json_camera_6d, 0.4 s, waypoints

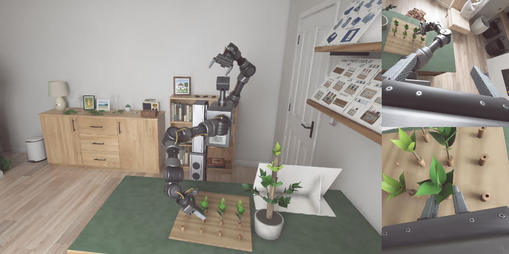R 60 445 1199, 71 66 24, 5 29 -95, 26. L 177 -369 1535, -49 75 -45, -87 -44 21, 110. Base. Camera 1627, 1 -96 -29
{"right": {"position": [0.060, 0.445, 1.199], "rotation": [0.698, -0.694, -0.177, 0.049, 0.293, -0.955], "gripper": 0.026}, "left": {"position": [0.177, -0.369, 1.535], "rotation": [0.036, -0.493, -0.869, -0.872, -0.440, 0.213], "gripper": 0.110}, "base": [0.000, 0.000, 0.000]}

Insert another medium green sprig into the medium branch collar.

{"right": {"position": [0.060, 0.445, 1.199], "rotation": [0.698, -0.693, -0.180, 0.045, 0.293, -0.955], "gripper": 0.000}, "left": {"position": [0.177, -0.369, 1.535], "rotation": [0.036, -0.493, -0.869, -0.872, -0.441, 0.213], "gripper": 0.110}, "base": [0.000, 0.000, 0.000]}
